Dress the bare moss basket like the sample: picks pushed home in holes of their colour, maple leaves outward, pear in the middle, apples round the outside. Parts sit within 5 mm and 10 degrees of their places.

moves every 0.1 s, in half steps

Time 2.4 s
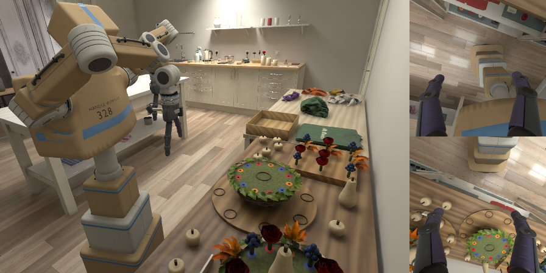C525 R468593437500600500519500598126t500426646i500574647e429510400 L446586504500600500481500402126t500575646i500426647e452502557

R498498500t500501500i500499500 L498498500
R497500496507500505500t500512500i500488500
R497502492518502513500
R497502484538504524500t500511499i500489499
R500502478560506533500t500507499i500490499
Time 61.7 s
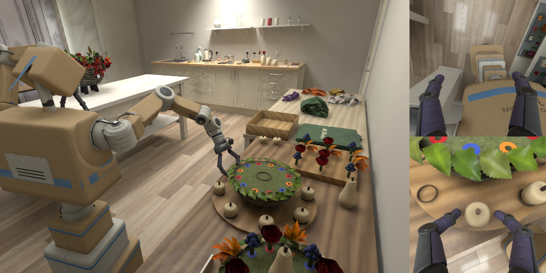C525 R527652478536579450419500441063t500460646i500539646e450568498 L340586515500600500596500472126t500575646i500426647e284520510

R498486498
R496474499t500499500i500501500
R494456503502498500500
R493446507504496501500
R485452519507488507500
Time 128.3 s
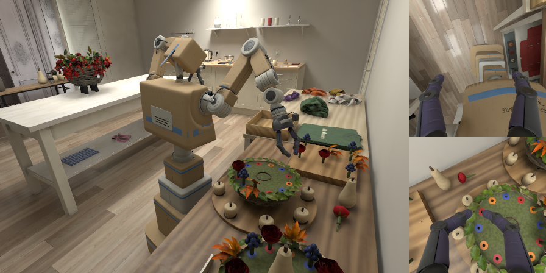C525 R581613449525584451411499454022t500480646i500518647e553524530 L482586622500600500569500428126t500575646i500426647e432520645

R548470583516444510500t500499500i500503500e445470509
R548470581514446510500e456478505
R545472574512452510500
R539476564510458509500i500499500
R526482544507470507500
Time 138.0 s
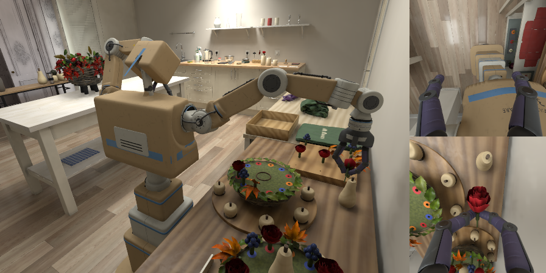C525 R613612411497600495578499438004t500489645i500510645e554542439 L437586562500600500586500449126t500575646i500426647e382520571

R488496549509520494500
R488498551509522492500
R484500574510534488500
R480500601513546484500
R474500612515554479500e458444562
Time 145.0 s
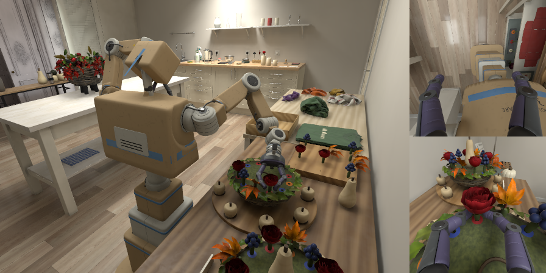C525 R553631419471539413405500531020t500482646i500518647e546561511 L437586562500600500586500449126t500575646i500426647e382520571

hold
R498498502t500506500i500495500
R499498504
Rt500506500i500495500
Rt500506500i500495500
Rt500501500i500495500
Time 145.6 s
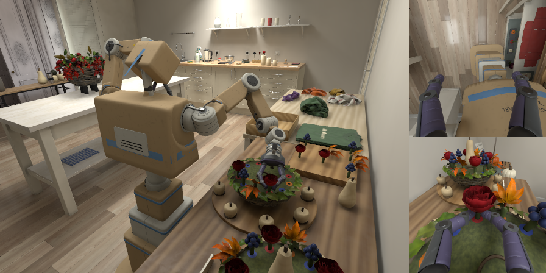C525 R554631419471539413405500531009t500488647i500513647e545561511 L437586562500600500586500449126t500575646i500426647e382520571

Rt500503498i500496498
Rt500508496i500489495
R498504498t500513494i500483492e497516509
R498510498t500514494i500482491e498528512
R498514498i500482491e500526510
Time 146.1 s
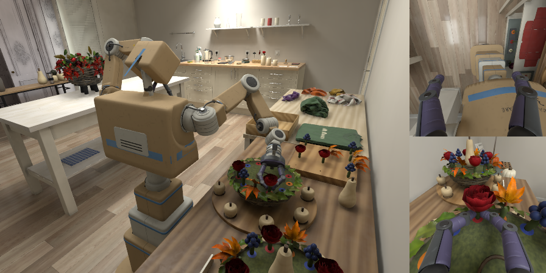C525 R553632419471539412405500531005t500490646i500511646e545563513 L437586562500600500586500449126t500575646i500426647e382520570

R497516496e501518506
hold
R495508497i500485493
hold
hold
R498498498
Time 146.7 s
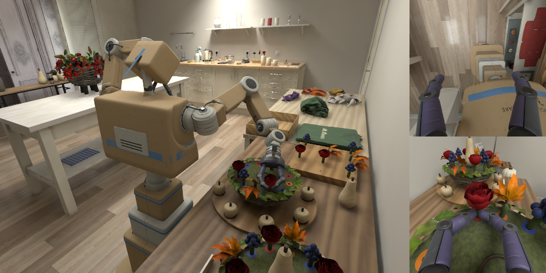C525 R553633419471539412405501531002t500490645i500509644e545565513 L437586562500600500586500449126t500575646i500426647e382520570

R498492498
R496492499
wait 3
Rt500506497i500493497
Rt500501500i500501500
Rt500498500i500502500
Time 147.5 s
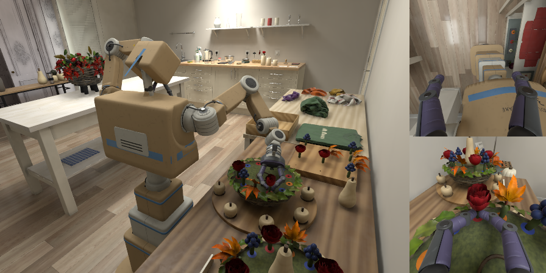C525 R553633419471540413405500531003t500490646i500509645e544564514 L437586562500600500586500449126t500575646i500426647e382520570

Rt500496500i500504500
Rt500493500i500507501
Rt500493500
hold
Rt500498500i500503501
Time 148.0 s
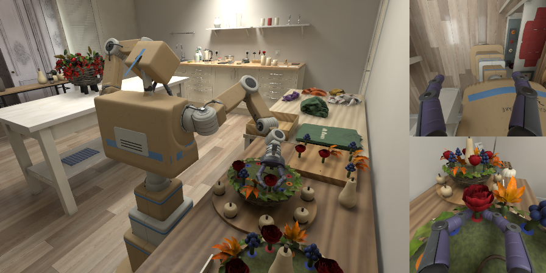C525 R553632419471539413405500531018t500481646i500516646e544564514 L437586562500600500586500449126t500575646i500426647e382520570

hold
R498496500
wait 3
R497494496
R497490494
hold
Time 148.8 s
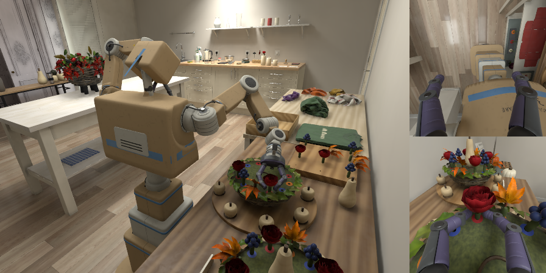C525 R553632419471539413405500531020t500481646i500518646e544563513 L437586562500600500586500449126t500575646i500426647e382520570

hold
hold
R498496502t500505500i500496500
R499496504
Ri500496500
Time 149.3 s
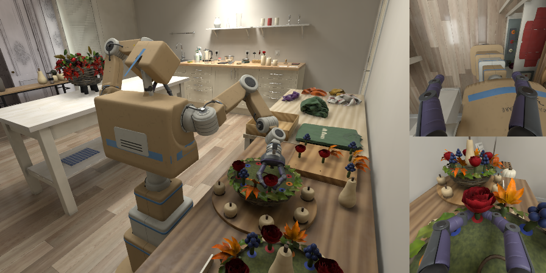C525 R554631419471539413405500531013t500485646i500515646e544563514 L437586562500600500586500449126t500575646i500426647e382520570

Rt500505500i500495500
hold
Rt500504500i500495500
R496496501t500503499i500496499
R496488501t500509496i500486494
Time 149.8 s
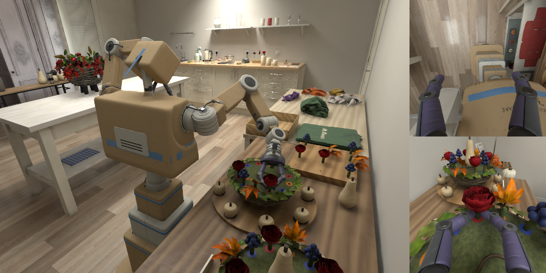C525 R554631420471539413405500531007t500488646i500511647e544563514 L437586562500600500586500449126t500575646i500426647e382520570

R496478499t500516492i500477488
R498462498t500518491i500476487
R497450496498500500500t500515493i500479490
R496456499t500509496i500486493
R496468499t500510496i500485493
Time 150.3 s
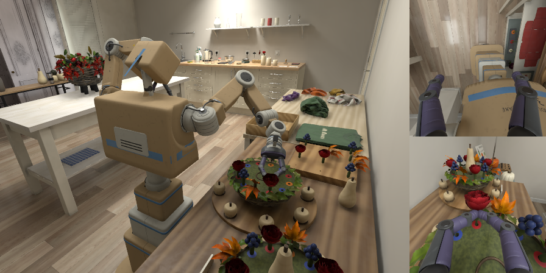C525 R554623420472540413405499531000t500493644i500505644e540558515 L437586562500600500586500449126t500575646i500426647e382520570

R497478496t500500502i500500502
Rt500501502
R495492493t500502501i500498501
Rt500505498i500493497
hold
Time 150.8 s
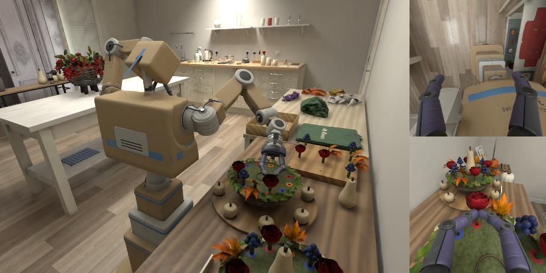C525 R554621420471540413405499531000t500493646i500507647e539557515 L437586562500600500586500449126t500575646i500426647e382520570

Rt500504497
hold
hold
hold
R497496496
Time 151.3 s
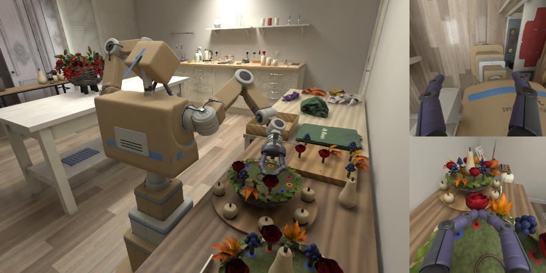C525 R553621420471539413405500531000t500494645i500507646e539557515 L437586562500600500586500449126t500575646i500426647e382520570

hold
hold
hold
hold
R500500502
R501502508502500498500
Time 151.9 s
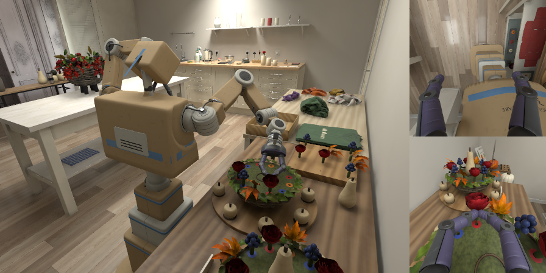C525 R554621420471539413405500531000t500494645i500506646e539557515 L437586562500600500586500449126t500575646i500426647e382520570

R502506514506500497500t500500499i500498498
R503508516512500496500t500492500i500507500
R502510514517500495500t500488501i500512501
R501512508521500492500t500489501i500512501e502460475
R498516502523500492500i500508501
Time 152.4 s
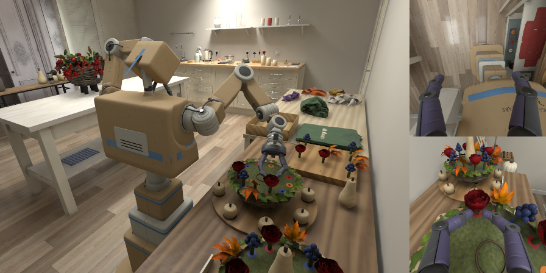C525 R555625424474552419405500531019t500482646i500517646e539551512 L437586562500600500586500449126t500575646i500426647e382520570

R496518499525500492500
R495516495521500492500
R495512493515500495500
R497504494508500497500
hold
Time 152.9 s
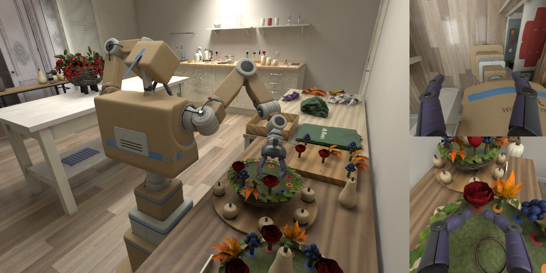C525 R555629423476564427405500531022t500480646i500519647e541544506 L437586562500600500586500449126t500575646i500426647e382520571

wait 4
R497496496
hold
hold
hold
R494504487
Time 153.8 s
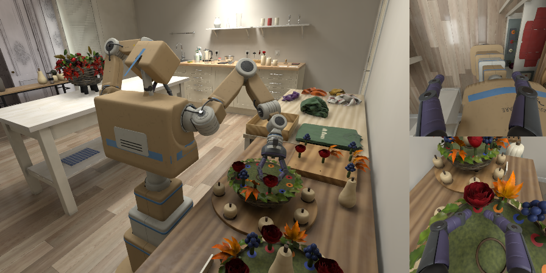C525 R555629422476564427405500531022t500480646i500519647e541544506 L437586562500600500586500449126t500575646i500426647e382520571

R490510475
R489508473
R490502477t500505500i500495500
R491500485
R494498491t500505500i500495500
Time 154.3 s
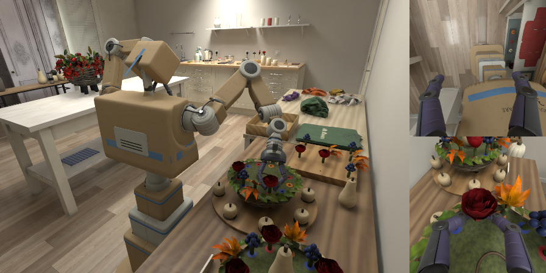C525 R553631417476564427405500531016t500484646i500516647e544546503 L437586562500600500586500449126t500575646i500426647e382520571

Rt500505500i500495500
Rt500505500i500495500
Rt500505500i500498500
Rt500504498i500493497
R496498499t500508496i500485493
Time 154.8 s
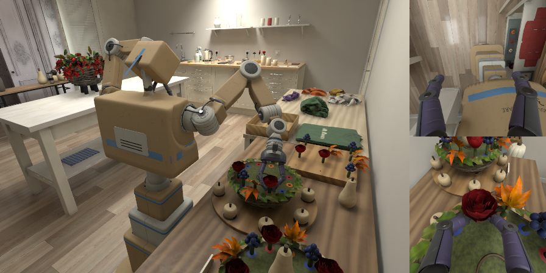C525 R553631416476564427405500531009t500488647i500513647e545546503 L437586562500600500586500449126t500575646i500426647e382520571

R495504497t500511494i500479490
R497512496i500481491
R498514498502500500500t500512495
R498516498i500482492
R497514496
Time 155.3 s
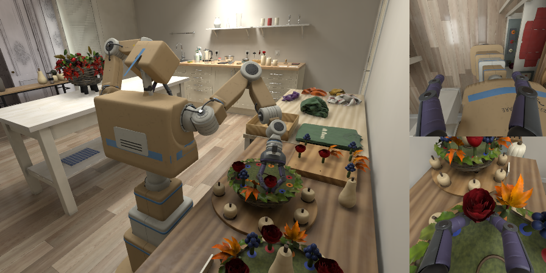C525 R553632416476564427405501531005t500489645i500510645e546548503 L437586562500600500586500449126t500575646i500426647e382520571

hold
hold
R498500500e499494496
R498490500e493486495
R500490500
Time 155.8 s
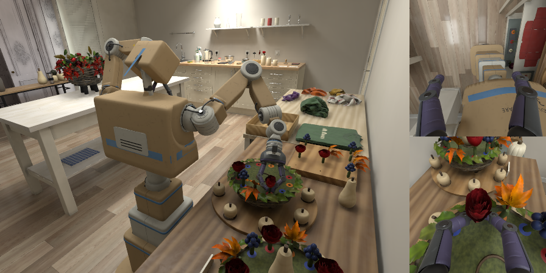C525 R553632416476564427405500531003t500490645i500509645e546546502 L437586562500600500586500449126t500575646i500426647e382520571

hold
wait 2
Rt500505498i500491497
Rt500499500i500500501
Rt500498500i500502500
Rt500496500i500504499
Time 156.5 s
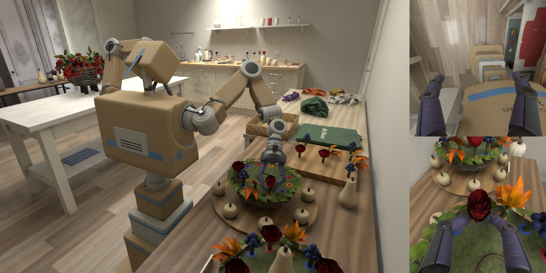C525 R553631416476564427405500531006t500489646i500512647e545546502 L437586562500600500586500449126t500575646i500426647e382520571

Rt500494500i500505499
Rt500494500i500506500
Ri500503501
hold
R496496503
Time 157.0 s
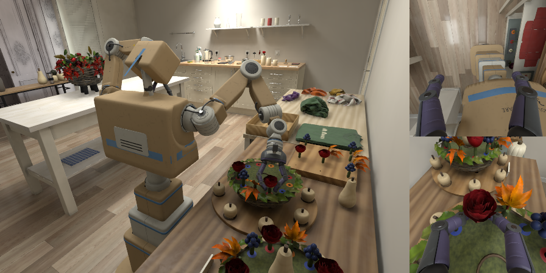C525 R553631416476564427405500531019t500482645i500517646e545546502 L437586562500600500586500449126t500575646i500426647e382520571

R499492508
R503486520
R510480533t500500501
R515472540500498500500t500497501i500503500
R521464539500492500500
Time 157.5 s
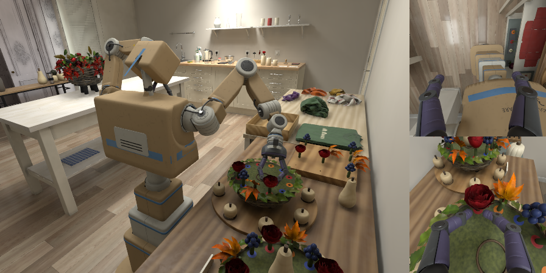C525 R555627423477564427405500531020t500482646i500518647e540543506 L437586562500600500586500449126t500575646i500426647e382520571

R537466540500482500500t500498500
R558474543500472500500e465496524
R570488545500464500500e475506522
R572500543500462500500e484514523
R560504535500466500500e489516520
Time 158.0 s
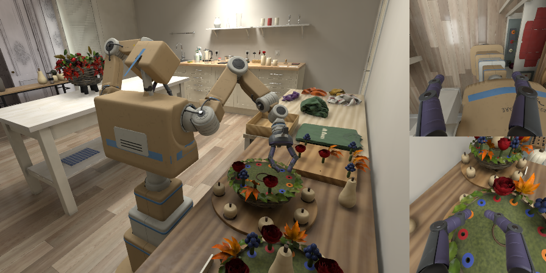C525 R571623434496564423400500505024t500480646i500520647e532543512 L437586562500600500586500449126t500575646i500426647e382520570

R538504522500478500500
R518502509500488500500
hold
hold
R498496498
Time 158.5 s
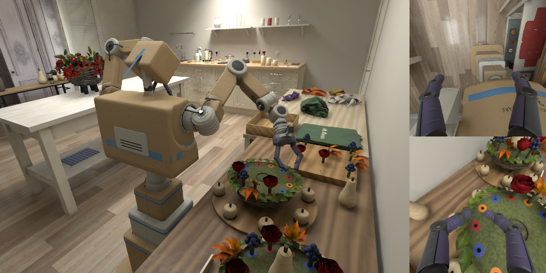C525 R577624437504564423400499494024t500480646i500520647e531545514 L437586562500600500586500449126t500575646i500426647e382520570

hold
B501500499
B504502497
B509504493
B514506489
B519507486
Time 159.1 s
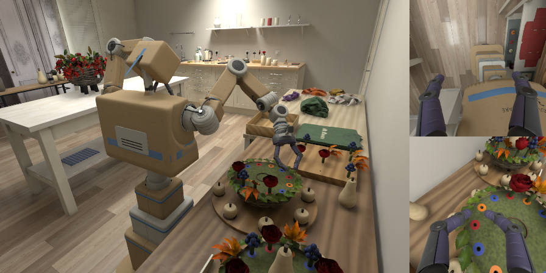C525 R577624438503564423400499496024t500480646i500520647e532545516 L439586565500600500585500447126t500575646i500426647e384520575

B524509482
B529511479
B532512476
B536513474
B539515471
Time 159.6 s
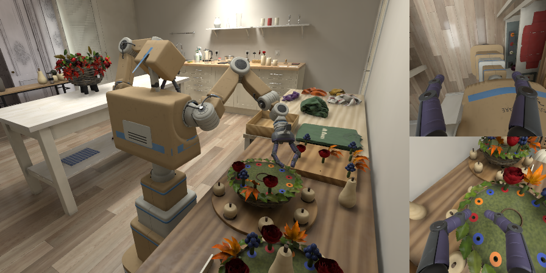C525 R576624443496564423400499504024t500480646i500520647e537545524 L448586581500600500580500440126t500575646i500426647e395520595

B543516468
B544516467
B547517466
B548518464
B549518463
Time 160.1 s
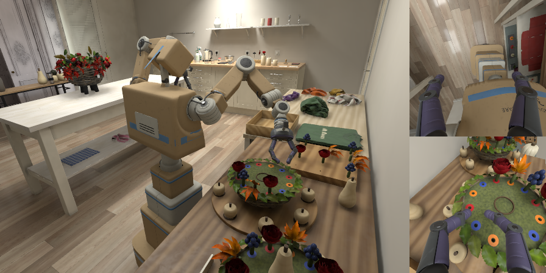C525 R574624451487564424401499517024t500480646i500520647e546545536 L465586604500600500572500431126t500575646i500426647e414520624

B550518463
B551518463
B549518464
B548518465
B545517467
